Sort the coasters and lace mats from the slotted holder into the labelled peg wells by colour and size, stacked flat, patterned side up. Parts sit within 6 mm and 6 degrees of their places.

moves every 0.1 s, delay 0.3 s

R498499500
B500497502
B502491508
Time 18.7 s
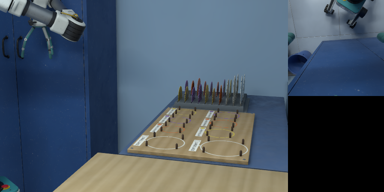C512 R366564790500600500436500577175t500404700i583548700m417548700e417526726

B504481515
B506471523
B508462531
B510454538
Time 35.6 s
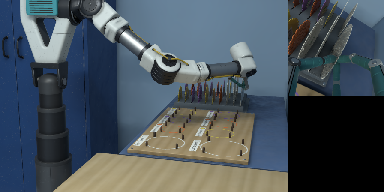C512 R615593736522561576596500472000t500493699i505504699m496504699e518558642

hold
hold
hold
hold
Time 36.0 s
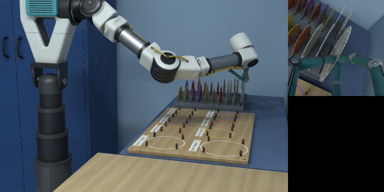C512 R613583731522561576596500472000t500493699i505504699m496504699e517555638

hold
R496491489501501500500t500515494i486487492m514488492
R492483477501502502500t500516494i485486492m515487492
R486475460502506505500
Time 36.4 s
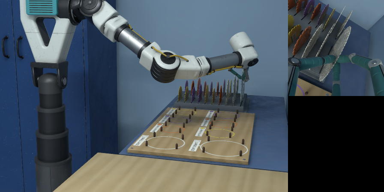C512 R613583731522561576596500472000t500493699i505504699m496504699e517555638

R481472449503509508500
R478473442505513512500
R477476439506514514500
R477481438506515515500i482489492m517489492
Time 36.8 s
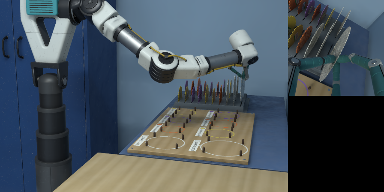C512 R612579725523561576595502470000t500493699i505503699m496503699e515555634

R476485437506516516500
R476489436506516516500e469504476
R475491436506516516500
R475495436506516515500
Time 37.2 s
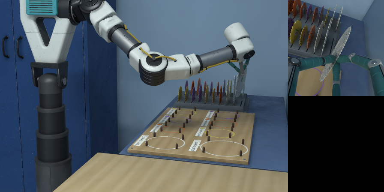C512 R605571705526560576588518456000t500493699i504503699m496503699e504555622

R475497437506516516500
R475500437506516516500
R475502437506516516500
R475504437506516515500i483489491
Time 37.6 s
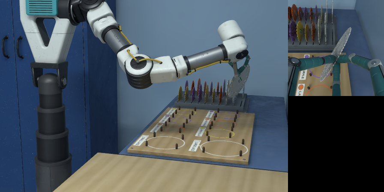C512 R597568683530560575573537442000t500493699i504504699m496504699e492556613

R475506437506517515500e471497486
R475507437506517515500e473496487
R475509438506516516500e475495488
R475511439506516516500e477492488
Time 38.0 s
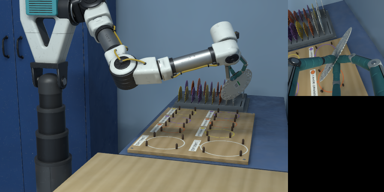C512 R589569661533560573552553433000t500493699i504504699m496504699e480555605

R474512439506516516500e479491489
R475514440505516516500e481490490
R475515440505516516500e484490491
R476517440505516516500
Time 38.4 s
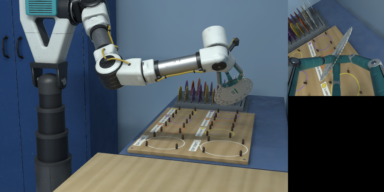C512 R581572639536561571528565430000t500493699i504504699m496504699e470554601

R476519441506517515500
R475521441506517515500
R475524443505516515500
R476527444504514514500
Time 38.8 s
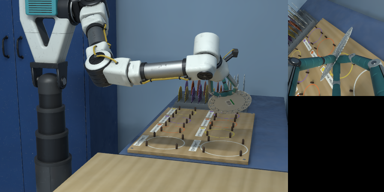C512 R573578618537563568501573432000t500493699i504504699m496504699e462551597

R478531448504512512500e508492498
R483536460503509508500e513499501
R489542475501505505500e517506506
R496549490
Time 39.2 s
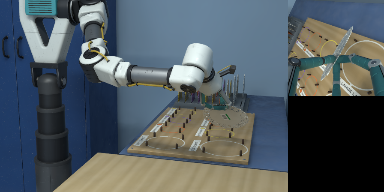C512 R565586597539565565476575439000t500493699i504504699m496504699e459546595

R500553499
R501550504
R501543504t500512496i487491494m513491494
R501531505t500504499i496496498m505496498
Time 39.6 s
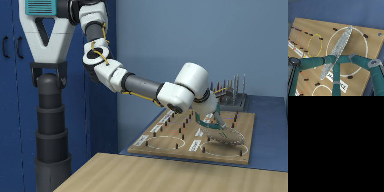C512 R561600586539566564466575444000t500493699i504504699m496504699e462548596

R501521504t500499501i500499500m500499500
R501511504t500498500i501499499m499499499
R500504503t500498500i501499499m498499499
Rt500498500i502499499m498499499
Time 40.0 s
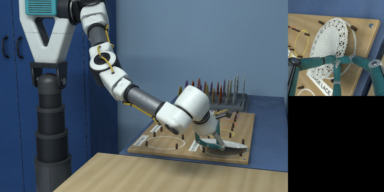C512 R561616586539566564466575444001t500494699i504506700m495506700e467552599

Rt500495500i506500499m495500499
Rt500490500i511503500m489503500
Rt500489500i512503500m489503500
Rt500495500i505502500m494502500
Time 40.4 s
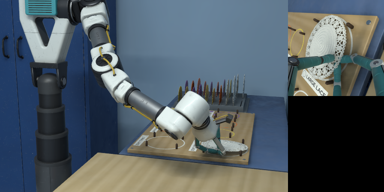C512 R562619587538567564465575443007t500490699i506507699m493507699e468553600

Rt500501500m499500500
R499498502
Ri499500500m501500500
hold
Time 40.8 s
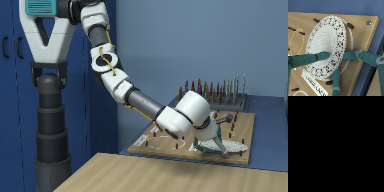C512 R562619587538567564465574443027t500480699i517510699m483510699e467553600

hold
R494497494m501499500
R489496486
R486493480
R488490484t500502500i499499500m502499500
R496487502500500499500
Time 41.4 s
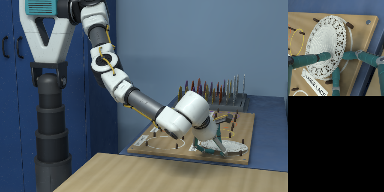C512 R561619586538567564465574443025t500481699i517510699m484510699e467553600

R503483522499498498500t500507498i492495498m508495498e487509502
R510480543498494494500t500502500i497499500m502499500
R515477556496490490500t500504499i496498499m505497499
R518476564495487487500t500498501i502501501m497502501
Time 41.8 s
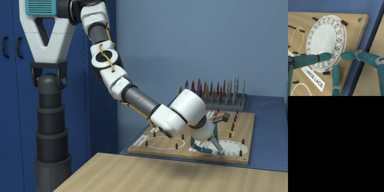C512 R558616582539567564466575443021t500483699i516509699m486508699e468550598

R519476567495484485500i502501501
R520478567495483484500m497502501e501517512
R520480567494482483500e507518514
R520482567494483483500
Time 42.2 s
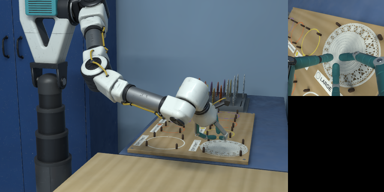C512 R564609600539566565481574436014t500486699i512507698m489507699e459556600

R520482568494483483500
R520483568494483484500
R521484568494482484500e522512514
R521485568494482484500e525512516
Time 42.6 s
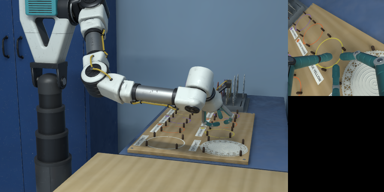C512 R571603623538563568509570429018t500485699i513508699m487508699e458561604

R521486569495482484500e528512517
R521486569495483483500e529510517
R521487569494483483500e531508517
R521488568494483483500e533506518
